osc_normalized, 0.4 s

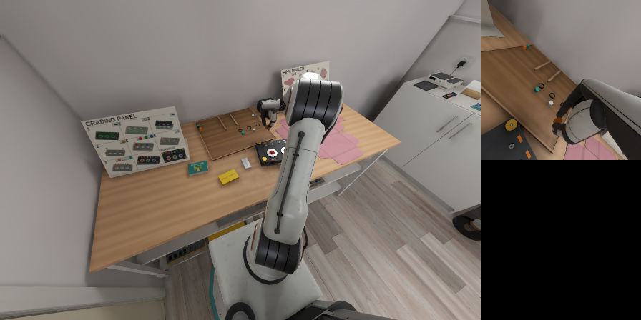R 656 -329 108, 1 0 -100, 98 20 1, 3, tips 21 49 177, 22 84 178, 9 63 92, -14 59 82, -31 59 74. Base. Camera 11 125 732, 58 -25 -78, -40 -92 0

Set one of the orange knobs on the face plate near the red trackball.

[-0.446, 0.192, -0.084, -0.001, 0.004, -0.020, 0.99, 0.000, 0.000, 0.000, 0.000, 0.000, 0.000, 0.000, 0.000, 0.000, 0.000, 0.000, 0.000, 0.000, 0.000, 0.000, 0.000, 0.000, 0.000]
